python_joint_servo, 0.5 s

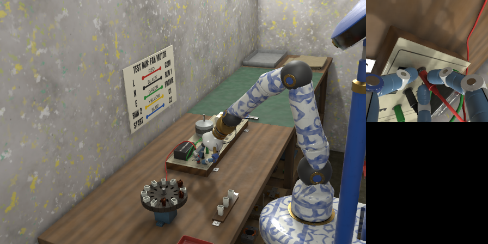R joints -18 8 -33 129 50 14 -59, 524 -75 62, 58 -1 -82, 82 1 58, 17, tips 0 -23 146, 12 2 143, -14 3 144. Torso joints 404. Base. Camera -85 1209 866, 42 -81 -41, -90 -44 -6
arm.servo_j([-0.319, 0.137, -0.574, 2.254, 0.879, 0.252, -1.037])
arm.gripper.move(0.017)
arm.move_thumb(0.000, -0.023, 0.146)
arm.move_index(0.012, 0.002, 0.143)
arm.move_middle(-0.014, 0.003, 0.144)
torso.move(0.404)
base.move(0.000, 0.000, 0.000)

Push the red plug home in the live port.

arm.servo_j([-0.411, 0.307, -0.700, 1.923, 0.364, 0.740, -0.475])
arm.gripper.move(0.027)
arm.move_thumb(0.000, -0.024, 0.146)
arm.move_index(0.019, 0.009, 0.145)
arm.move_middle(-0.020, 0.010, 0.146)
